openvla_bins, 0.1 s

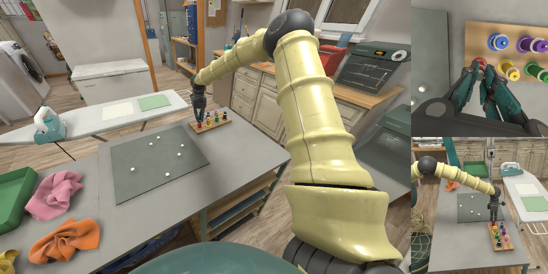R -40 -123 948, 0 75 66, 95 -21 24, 13. Base. Camera 626, 0 -76 -65

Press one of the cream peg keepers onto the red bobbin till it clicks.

128 127 127 128 129 127 72 128 128 128
